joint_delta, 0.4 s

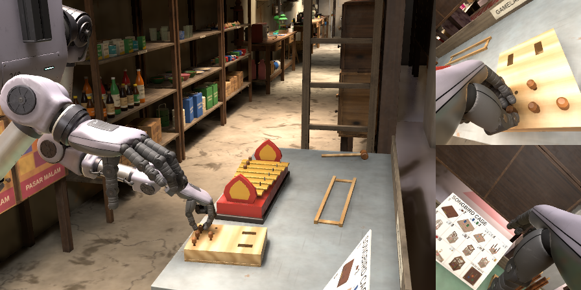R joints 11 27 132 23 -80 11, 522 -326 439, 36 1 -93, 92 14 36, 96, tips 15 -12 123, 26 105 124, 5 106 125, -16 106 122, -40 102 103. L joints -17 -3 96 -27 -49 42, 367 305 66, 0 0 -100, -86 -51 0, 15, tips 15 -31 124, 22 -61 125, 5 -62 125, -11 -40 66, -27 -38 59. Torso joints 638. Base. Camera 866 -980 728, -31 91 -29, 95 31 -3

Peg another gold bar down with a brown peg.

Rt500500500 L500500500500500500490t500499500i500508500m500508500r500500500l500500500 B500500500
